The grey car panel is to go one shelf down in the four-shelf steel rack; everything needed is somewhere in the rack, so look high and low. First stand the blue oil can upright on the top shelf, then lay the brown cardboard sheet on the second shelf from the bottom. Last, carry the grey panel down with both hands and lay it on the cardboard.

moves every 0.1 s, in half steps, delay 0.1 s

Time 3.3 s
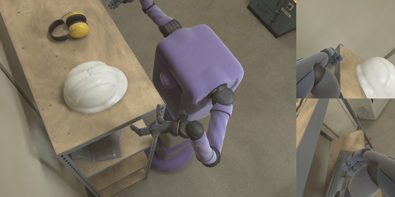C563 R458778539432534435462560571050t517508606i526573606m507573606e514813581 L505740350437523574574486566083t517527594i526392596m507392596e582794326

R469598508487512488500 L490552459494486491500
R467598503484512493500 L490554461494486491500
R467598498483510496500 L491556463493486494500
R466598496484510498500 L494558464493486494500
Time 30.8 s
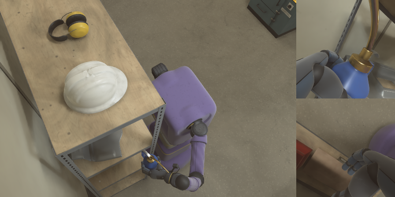C563 R466999540419543461544590508050t517508606i526573606m507573606e549970519 L516842331462541583591501541071t517509604i526423607m507423607e587892319

R501458502e500460500 L501454502e497456508
R501456502502500499500e500460500 L501454502e496456506
R501456502e499460498 L502454504e496456506
R503458501e498460501 L501456502e496456506
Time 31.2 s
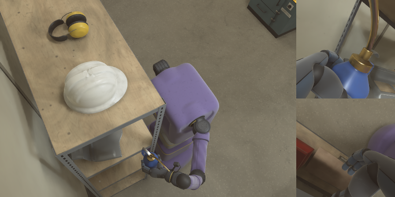C563 R466999540419544461544589509050t517508606i526573606m507573606e549962519 L516833331462541583591501541071t517509604i526423607m507423607e586883320

R503456501e498458501 L501454502e496454506
R501456502e498458501 L502454504e496454506
R500456500e497458499 L502454504e498456505
R501456502e497458499 L501454502e498456505
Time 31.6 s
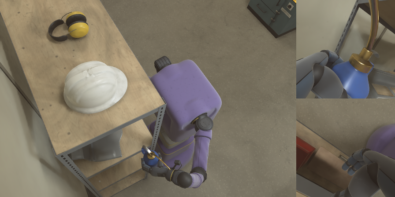C563 R467999540419544461544589509050t517508606i526573606m507573606e549953519 L515824331462541583591501541071t517509604i526423607m507423607e586873321

R501458502499500498500e497458499 L503454501e496456506
R501458502e497460499 L503456503e496456506
R501458502e499460498 L502456504e496458506
R503462501e497460499 L499460503501500497500t501467503e496460506
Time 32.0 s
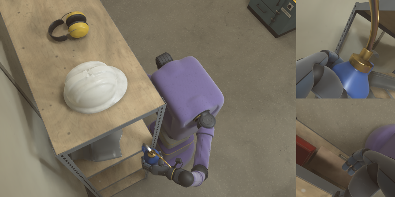C563 R466999540419545461545589509050t517508606i526573606m507573606e549944519 L515815330462541583591501541071t517509604i526423607m507423607e586864322

R502466499e495458498 L501464502e498464505
R501472502e493464499 L501472502e499472503
R501480502e495476498 L502478504e499480503
R501488502e497488497 L502484504e496490502
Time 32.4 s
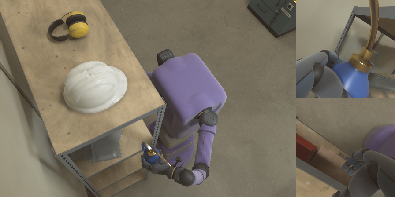C563 R467999540419545461545589509050t517508606i526573606m507573606e548935519 L515809330462541583591500541071t517509604i526423607m507423607e586857323

R501492502 Le496494502
hold
L503494501
hold
